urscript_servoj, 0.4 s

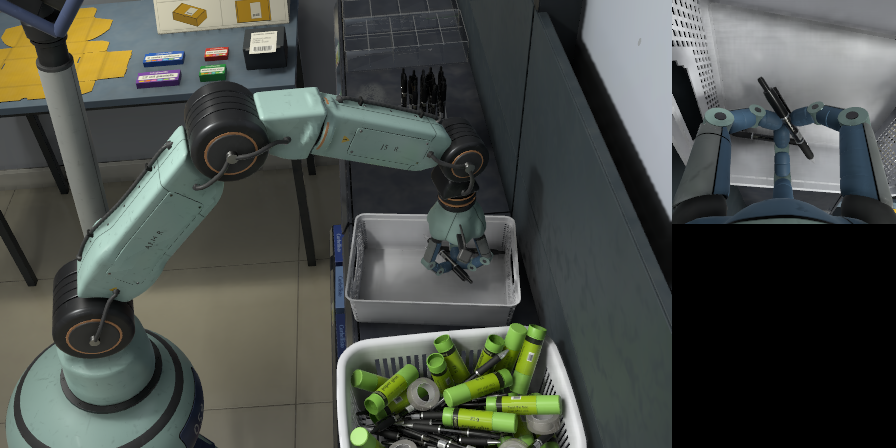R joints -15 31 80 -2 63 -137, 547 140 42, 1 -1 -100, -89 47 -1, 7, tips 0 -11 130, 14 8 133, -8 1 130. Torso joints 293. Base. Camera 434 -744 1012, -7 72 -69, 100 1 -8
servoj([-0.2553, 0.5340, 1.3907, -0.0422, 1.0962, -2.3851])
rq_move(242)
set_thumb([0.000, -0.011, 0.130])
set_index([0.014, 0.008, 0.133])
set_middle([-0.008, 0.001, 0.130])
set_torso([0.293])
set_base([0.000, 0.000, 0.0000])

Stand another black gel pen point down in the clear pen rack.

servoj([-0.2589, 0.4816, 1.2864, -0.0400, 1.2532, -2.3796])
rq_move(255)
set_thumb([0.000, -0.009, 0.129])
set_index([0.004, 0.002, 0.126])
set_middle([-0.002, 0.001, 0.126])
set_base([0.000, 0.000, -0.0001])
